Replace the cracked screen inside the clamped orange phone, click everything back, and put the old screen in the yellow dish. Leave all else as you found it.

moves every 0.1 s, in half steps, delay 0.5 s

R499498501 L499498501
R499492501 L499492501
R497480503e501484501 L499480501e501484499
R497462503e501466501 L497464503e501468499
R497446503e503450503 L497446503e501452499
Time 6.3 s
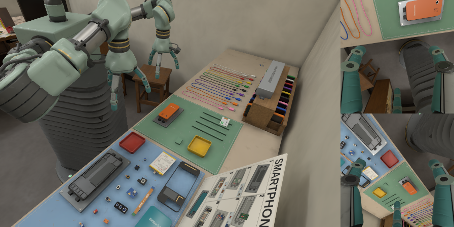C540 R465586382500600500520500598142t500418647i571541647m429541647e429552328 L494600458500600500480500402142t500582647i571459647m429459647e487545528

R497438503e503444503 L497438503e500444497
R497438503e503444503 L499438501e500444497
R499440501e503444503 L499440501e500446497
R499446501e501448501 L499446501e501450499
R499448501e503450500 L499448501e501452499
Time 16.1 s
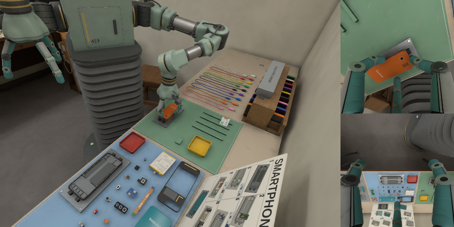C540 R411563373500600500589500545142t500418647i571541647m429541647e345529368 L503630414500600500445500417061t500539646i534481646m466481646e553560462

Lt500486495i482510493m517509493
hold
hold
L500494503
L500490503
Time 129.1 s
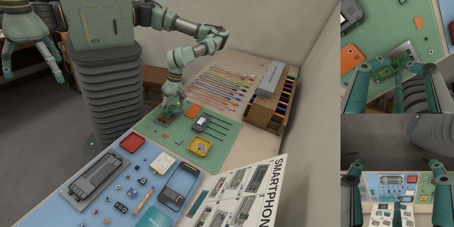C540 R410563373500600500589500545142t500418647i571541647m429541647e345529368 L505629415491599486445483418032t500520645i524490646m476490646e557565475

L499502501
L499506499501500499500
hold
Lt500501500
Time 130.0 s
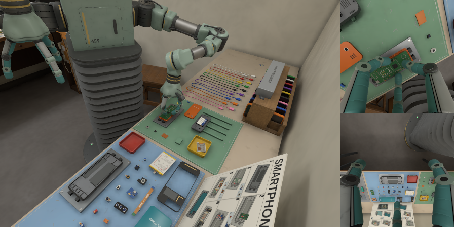C540 R411563373500600500589500545142t500418647i571541647m429541647e345529368 L504632415491599487445484418033t500520645i524489646m476489646e557566474

Li502499500
hold
hold
hold
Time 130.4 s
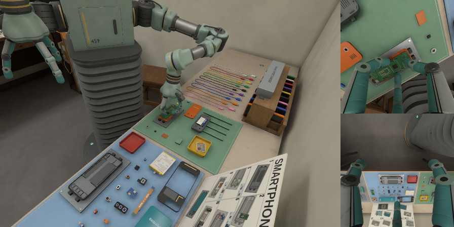C540 R411563373500600500589500545142t500418647i571541647m429541647e345529368 L504632415491599487445485418040t500527646i525486646m475487646e557566474

L501492504t500505500i504498500m496498500
L504488510503498497500t500512500i510494500m490494500
L514486526510498493500
L523488539517498489500
L527490546519500488500
L526492544517500489500
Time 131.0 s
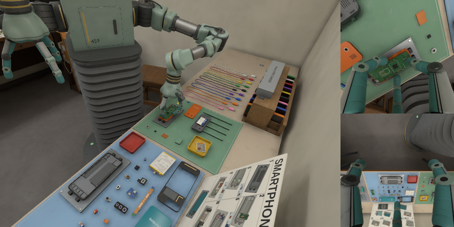C540 R411563373500600500589500545142t500418647i571541647m429541647e345529368 L504632415491599487445485418049t500532647i528484647m472484647e557566474

L518494530511500492500
hold
L501498504
hold
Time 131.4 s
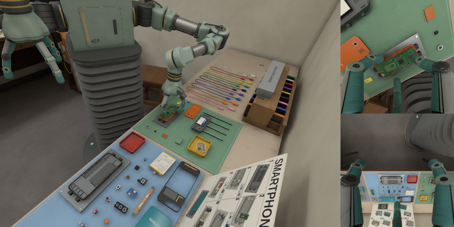C540 R411563373500600500589500545142t500418647i571541647m429541647e345529368 L507630420496600494445492417070t500543647i537478647m463478647e557564475

hold
L492504491
L485510481
L483514480
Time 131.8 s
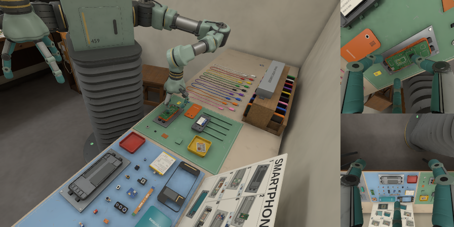C540 R411563373500600500589500545142t500418647i571541647m429541647e345529368 L510630425500600500445500417071t500544647i538478647m462478646e558561476

L489514486
L497510494
L501506499
hold
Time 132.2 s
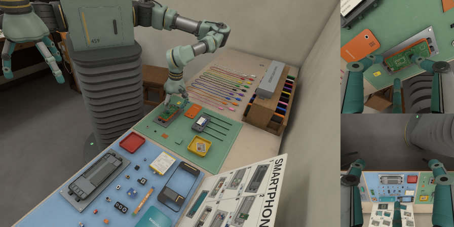C540 R411563373500600500589500545142t500418647i571541647m429541647e345529368 L510630424500600500445500416071t500544647i538478647m462478646e558561475

Lt500502500
L504496504
L506488509t500502500
L508482517
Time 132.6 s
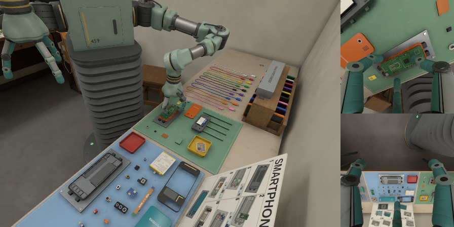C540 R410563373500600500589500545142t500418647i571541647m429541647e345529368 L508632421500600500445500417071t500542646i538478647m462478646e556563471

L509480524
L508486523
Lt500499500
hold
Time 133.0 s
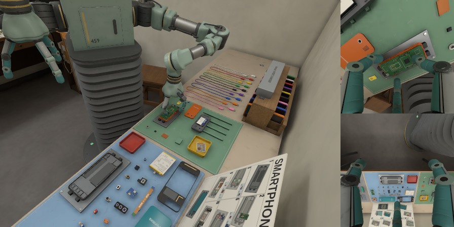C540 R410563373500600500589500545142t500418647i571541647m429541647e345529368 L509632421500600500445500417071t500544646i538478647m462478646e557563472

hold
hold
L492502491
L486508483
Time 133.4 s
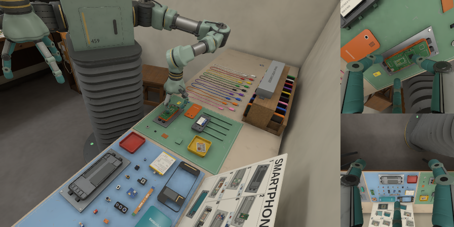C540 R411563373500600500589500545142t500418647i571541647m429541647e345529368 L510630424500600500445500417072t500545646i538478647m462478646e558561475

L485514481
L490514487
L496512493
L499506499
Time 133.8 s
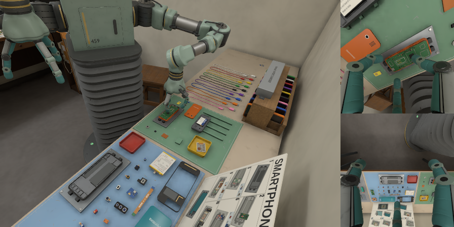C540 R411563373500600500589500545142t500418647i571541647m429541647e345529368 L510630424500600500445500417071t500544646i538478647m462478646e558561475

L501504501
Lt500502501
L503496506
L504488510t500502501
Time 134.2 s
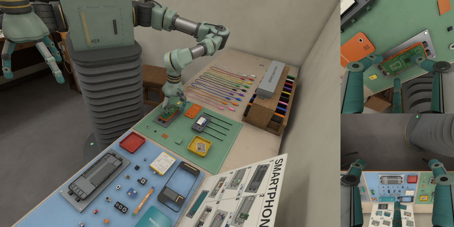C540 R411563373500600500589500545142t500418647i571541647m429541647e345529368 L508632421500600500445500416071t500544646i538478647m462478646e557563472

L508482517t500502501
L511480523
L510486521t500499500
L505492514
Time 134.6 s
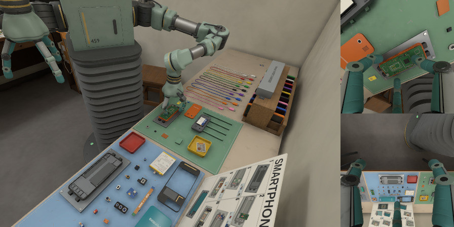C540 R410563373500600500589500545142t500418647i571541647m429541647e345529368 L508632421500600499445499417071t500543646i538478647m462478646e557563472

hold
hold
hold
L501508504
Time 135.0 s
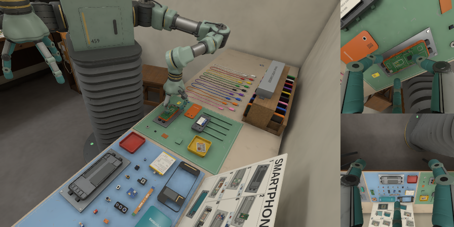C540 R411563373500600500589500545142t500418647i571541647m429541647e345529368 L510630424500600500445500417072t500545647i538478647m462478646e557562474

L503520509
L503530509
L501532507
L501532507
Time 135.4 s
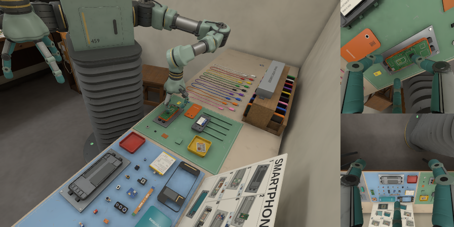C540 R411563373500600500589500545142t500418647i571541647m429541647e345529368 L510630425500600500445500417072t500544647i538478647m462478646e558561475

L503540509
L503538509t500502501
L503534509
L503520509t500504503
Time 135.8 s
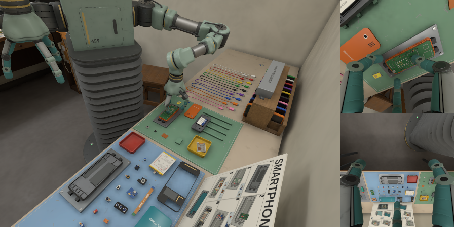C540 R410563373500600500589500545142t500418647i571541647m429541647e345529368 L511633425500600499445499417071t500543646i538478647m462478646e558563476

L501504507
L497484500
L492466491t500504503
L486458483t500503502
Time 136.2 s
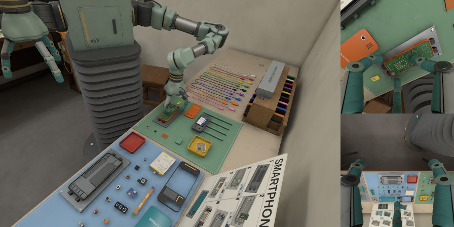C540 R410563373501600500589500545142t500418647i571541647m429541647e345529368 L510634425498600495445495417070t500542644i538478647m462478646e558564479

L483458480t500499500
L488472487t500498499
L492486494t500498498
Lt500499499
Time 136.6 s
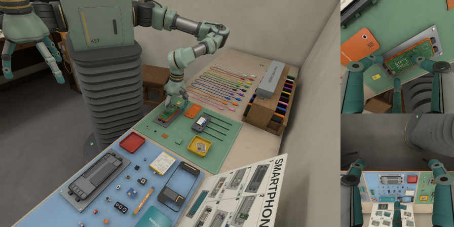C540 R411563373500600500589500545142t500418647i571541647m429541647e346530368 L511632425498600498445497417072t500544647i538478647m462478646e558564478

hold
hold
L507512513
L514524523
